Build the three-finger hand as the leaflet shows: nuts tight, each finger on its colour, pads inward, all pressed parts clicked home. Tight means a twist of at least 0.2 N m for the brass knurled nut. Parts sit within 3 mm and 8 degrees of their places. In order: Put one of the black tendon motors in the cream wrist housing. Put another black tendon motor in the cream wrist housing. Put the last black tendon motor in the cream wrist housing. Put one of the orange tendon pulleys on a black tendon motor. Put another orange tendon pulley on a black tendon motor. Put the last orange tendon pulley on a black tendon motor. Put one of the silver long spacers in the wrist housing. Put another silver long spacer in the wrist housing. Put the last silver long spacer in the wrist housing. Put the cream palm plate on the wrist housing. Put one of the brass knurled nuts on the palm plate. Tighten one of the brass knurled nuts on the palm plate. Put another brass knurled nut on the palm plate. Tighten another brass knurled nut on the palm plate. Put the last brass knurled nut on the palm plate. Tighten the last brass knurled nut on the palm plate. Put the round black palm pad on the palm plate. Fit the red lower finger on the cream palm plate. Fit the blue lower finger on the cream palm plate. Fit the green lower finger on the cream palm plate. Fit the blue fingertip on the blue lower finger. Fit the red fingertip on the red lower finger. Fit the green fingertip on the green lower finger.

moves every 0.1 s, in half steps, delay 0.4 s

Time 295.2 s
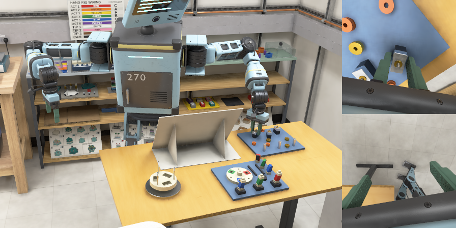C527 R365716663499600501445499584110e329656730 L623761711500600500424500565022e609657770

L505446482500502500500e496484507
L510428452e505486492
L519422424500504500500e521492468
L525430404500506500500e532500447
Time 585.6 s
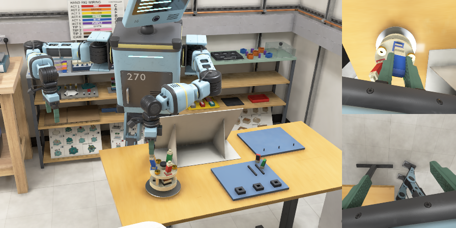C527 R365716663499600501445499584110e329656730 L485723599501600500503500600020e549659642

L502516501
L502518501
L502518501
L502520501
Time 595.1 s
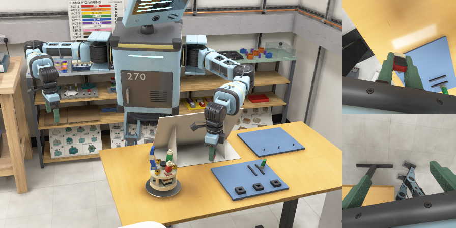C527 R365716663499600501445499584110e329655730 L541724591500600501548499588020e583657654

L398484491499546502500e424490470
L414492492499538502500
L442506493500526500500
L469512496500514500500
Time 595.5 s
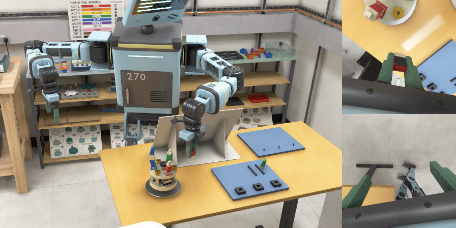C527 R365716663499600501445499584110e329655730 L521720589500600501573499569020e568656647

hold
L500502500
hold
hold
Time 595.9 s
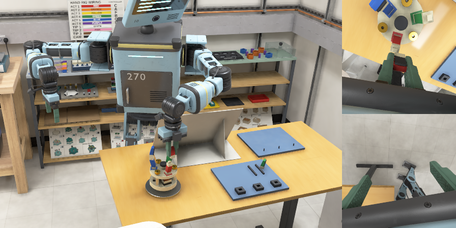C527 R365716663499600501445499584110e329656730 L504720588500600501588500548020e557656644

L500502500
L500504500
L500508500
L501510498
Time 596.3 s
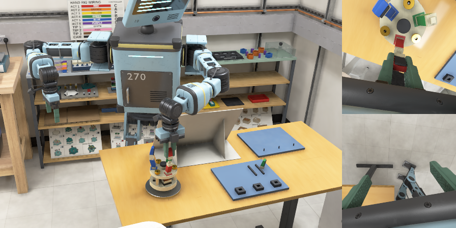C527 R365716663499600501445499584110e329656730 L504720588500600501588500548020e557656644

L501510498503500499500
L500508500
L497508501
L498510499
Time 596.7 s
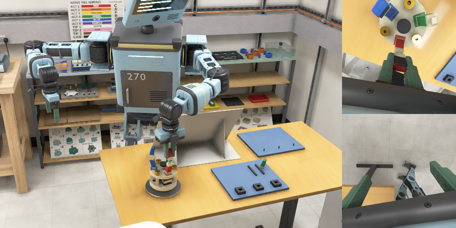C527 R365716663499600501445499584110e329656730 L504722588500600501588500548020e557657644

L500510500
L500510500
L500512500
L500514500
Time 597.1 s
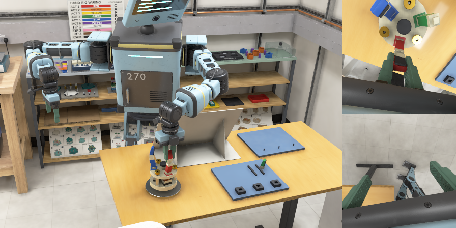C527 R365716663499600501445499584110e329655730 L504724588500600502588499548020e556658643

L500516500
L500518500
L500518500
L500520500
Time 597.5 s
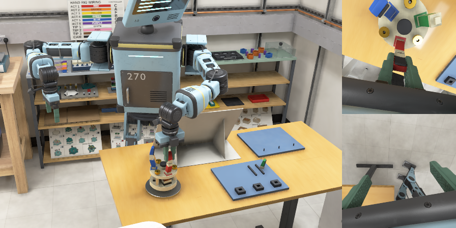C527 R365716663499600501445499584110e329655730 L504725588500600502588499548020e556658643

L501502498
L500500500
L500502500500500500500
hold
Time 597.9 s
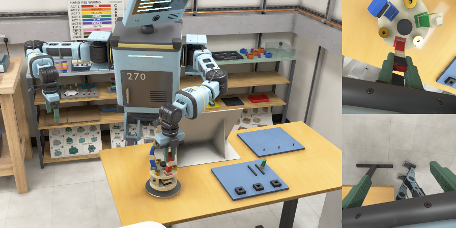C527 R365716664499600501445499584110e329655730 L504726588500600501588500548020e556659643

hold
hold
L500502500500500500515
L500502500500500500509
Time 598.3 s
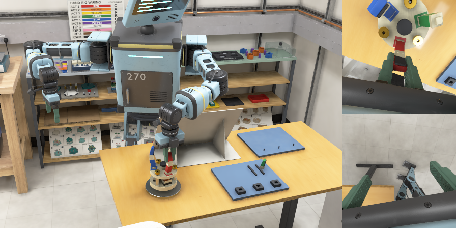C527 R365716663499600501445499584110e329656730 L504726588500600501588499548020e556659643

hold
hold
hold
hold
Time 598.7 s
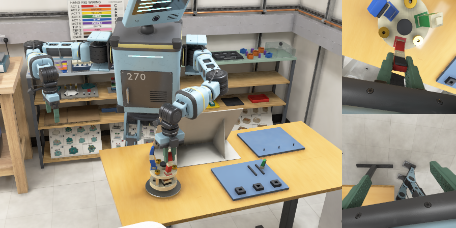C527 R365716663499600501445499584110e329656730 L504726588500600501588499548029e556659643

L500480500
L499454502
L503422502
L510402507
L537400517500494500500
L567420529500490500504
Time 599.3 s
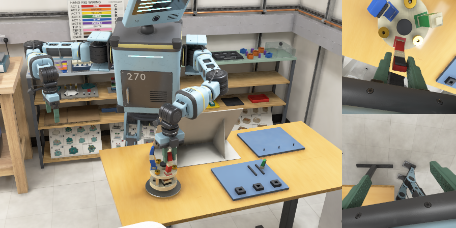C527 R365716663499600501445499584110e329656730 L504723588500600501588499548029e557657643

L592458538502486501500
L606496546502484501500
L610526548500484500500
L606540546500484500500e592514557
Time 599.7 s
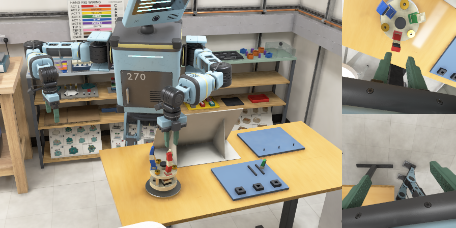C527 R365716663499600501445499584110e329655730 L512701591500600501586500551031e566647647

L604550546501484498500e584516562
L600552544500484500500e576520564
L602558545500484500500
L601554542500484500500
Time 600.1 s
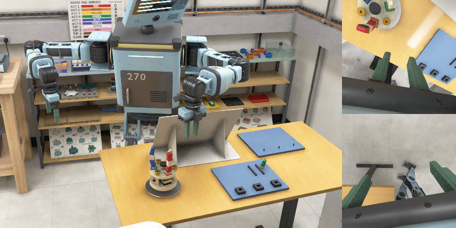C527 R365716663499600501445499584110e329655730 L535705601499600501579500561033e588648658

L600556544501486498500
L602556545501486498500
L600554544500484500500
L600554544500484500500
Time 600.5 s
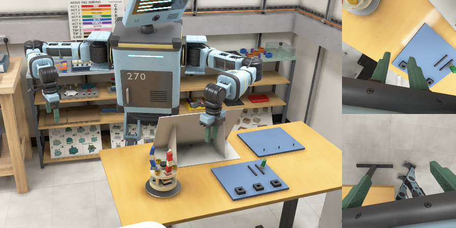C527 R365716663499600501445499584110e329655730 L557716610499600500571500570033e603653672

L600554544500486500500
L600554544500486500500
L600554544500484500500
L600554544500484500500
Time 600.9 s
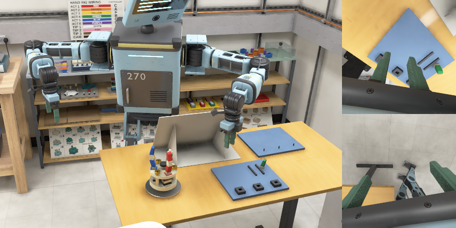C527 R365716663499600501445499584110e329655730 L579728620499600500563500578033e613657688

L597552542498486499500
L591548540498486499500
L570538531500490500500
L546526521500494500500
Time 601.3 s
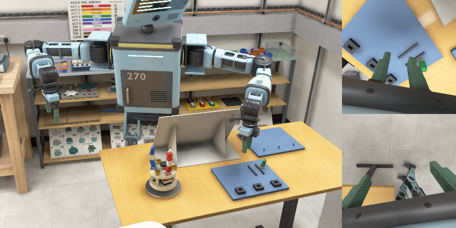C527 R365716663499600501445499584110e329655730 L598738628499600500555500584033e618659701

L522512510
L508502503501498498500
hold
hold
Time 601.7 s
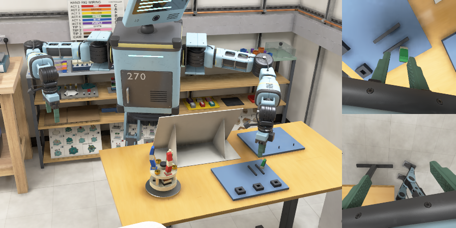C527 R365716663499600501445499584110e329655730 L615748636499600500547501588033e620660706

L500514500500496500500
L500530500498494499500
L500542500498494499500
L501544498
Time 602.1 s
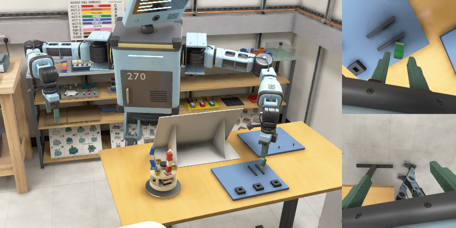C527 R365716663499600501445499584110e329655730 L617749637500600500546500589033e620660706

L499540497e494506477
L500534500
L498518499
hold
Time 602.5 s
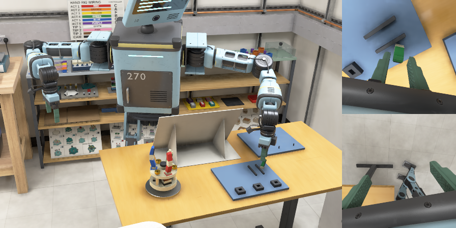C527 R365716663499600501445499584110e329655730 L617757637500600500543500590033e619662704

L500500500
hold
L500500500500500500478
hold
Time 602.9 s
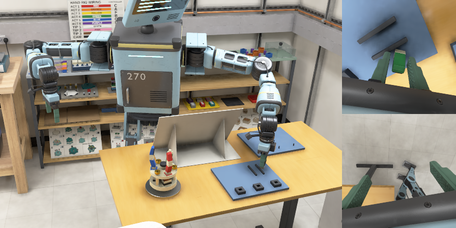C527 R365716663499600501445499584110e329655730 L617761636500600499543501590033e618663701

hold
hold
L500496500
L500480500
L492460497500502500500
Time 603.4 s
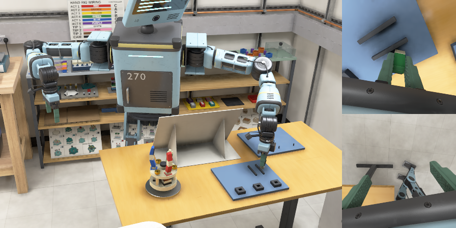C527 R365716663499600501445499584110e329655730 L617761637500600499543501590020e618663701

L467444488500514500500
L438438478500528500500
L414446470501538498500
L404460468503542499500
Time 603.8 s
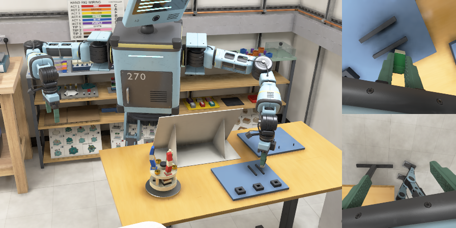C527 R365716663499600501445499584110e329655730 L616757636500600499543501590019e619662703

L400466466502544501500
L400468466500544500500
L398466467500544500500e478494445
L398466467500544500500e474490440
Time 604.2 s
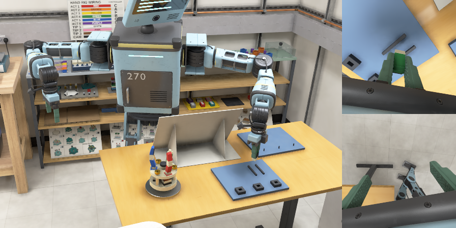C527 R365716663499600501445499584110e329655730 L597745630500600500568500573019e618660700

L400468466500544500500
L399468468500544500500
L399466468500542500500
L397466471500544500500
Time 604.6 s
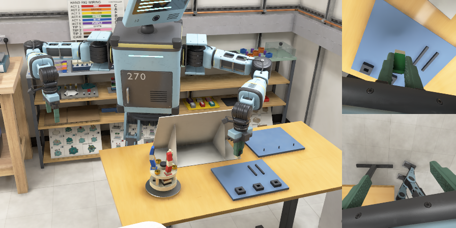C527 R365717663499600501445499584110e329655730 L575737623500600500588500547019e613659689

L398468474502544501500
L397468476502544501500e446484436
L395468477500544500500
L396466480499544502500
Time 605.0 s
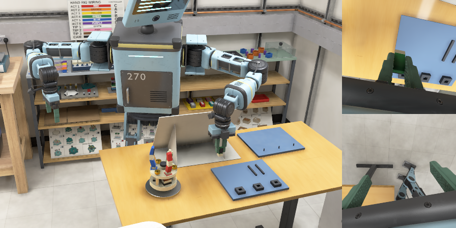C527 R365716663499600501445499584110e329655730 L553730616500600499599500516019e605658675

L394466486499544502500
L397466490500542500500
L397470490498542499500
L404476490500540500500
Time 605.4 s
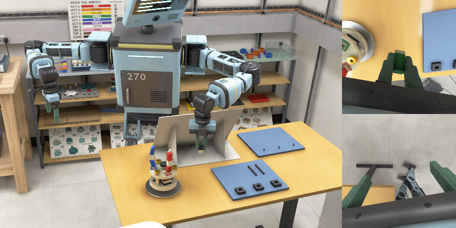C527 R365716663499600501445499584110e329656730 L531723612499600500598501482019e592655661

L428490494500530500500
L454504497499518502500e463496483
L479506499499508502500
hold
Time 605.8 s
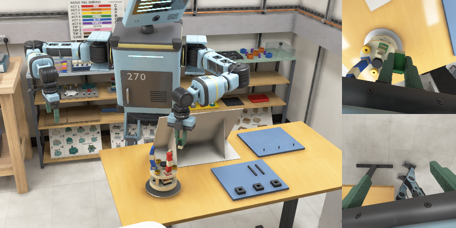C527 R365716663499600501445499584110e329655730 L509717610500600500589500454019e577654651

L500502500500500500500
hold
hold
L500502500
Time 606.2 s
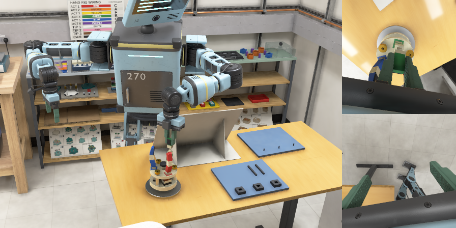C527 R365716663499600501445499584110e329655730 L505718610499600499586500449019e572653649

L502506501
L502508501
L501508503498500499500
L499508502
L500508500
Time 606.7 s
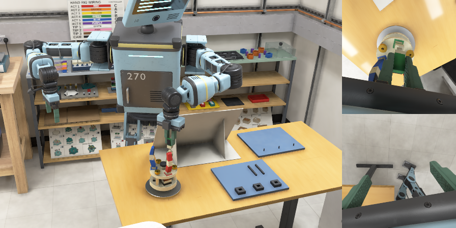C527 R365716663499600501445499584110e329655730 L505719610499600499586500449019e572653649

L500510500
L500510500
L500510500
L501510498
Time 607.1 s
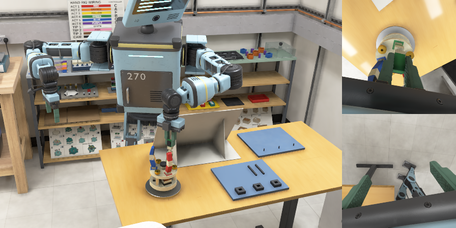C527 R365716663499600501445499584110e329655730 L505720610500600499586499449019e572654649

L501512498
L501514498
L500516500
L500518500
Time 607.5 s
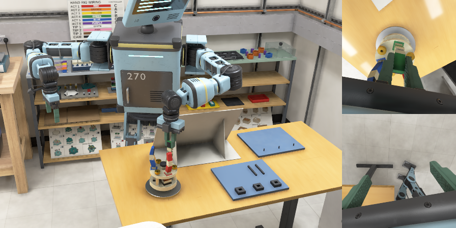C527 R365716663499600501445499584110e329655730 L505722610500600499586500449019e572655649

L501516498
L501500498
hold
hold
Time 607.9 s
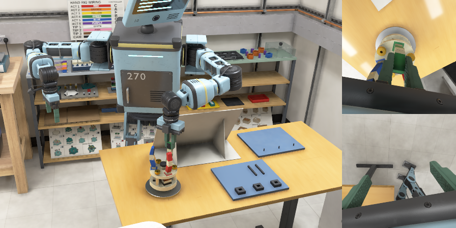C527 R365716663499600501445499584110e329655730 L505723610500600499586500449019e572656649

hold
hold
hold
L500500500500500500515
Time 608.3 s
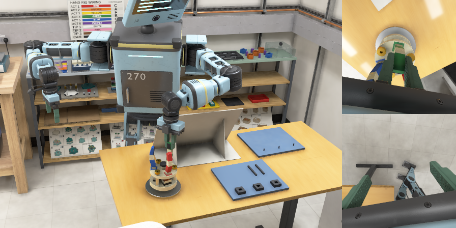C527 R365717663499600501445499584110e329655730 L505723610500600499586500449019e572656648

L500500500500500500509
hold
hold
hold
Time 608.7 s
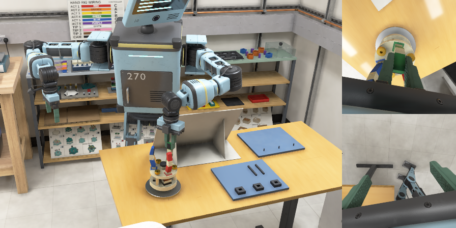C527 R365716663499600501445499584110e329655730 L505723610500600499586500449029e572656649

hold
L500480500
L502454501
L509418501
L523400505
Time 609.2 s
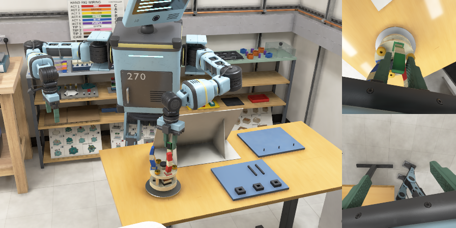C527 R365716663499600501445499584110e329655730 L505723610500600499586500449028e572656649

L558410509
L596442515501500498522
L615480518
L613506517503500499500e579502559
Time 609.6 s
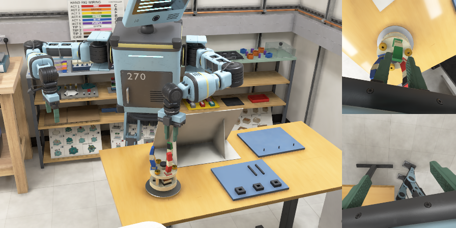C527 R365716663499600501445499584110e329655730 L509705610500600498586500448028e575648650

L588518512
L557516508
L527514506
hold
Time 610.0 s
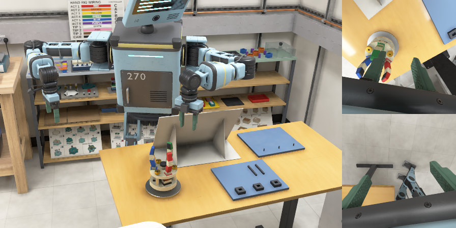C527 R365716663499600501445499584110e329655730 L530701614500600499586500449050e591646661

hold
hold
hold
hold
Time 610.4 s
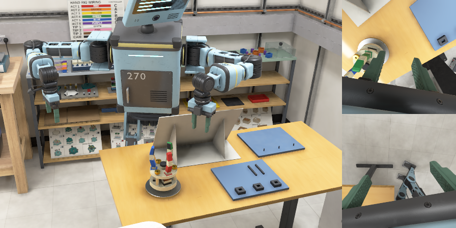C527 R365716663499600501445499584110e329655730 L537703615500600500586500448050e596647666

hold
hold
hold
hold
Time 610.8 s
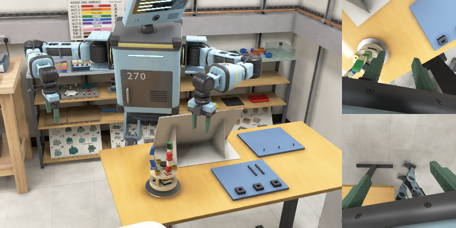C527 R365716663499600501445499584110e329655730 L537703615500600500586500449050e596647665

hold
hold
hold
hold
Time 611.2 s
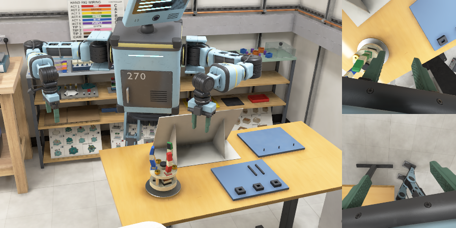C527 R365716663499600501445499584110e329655730 L537703615500600500586500449050e596647665

done
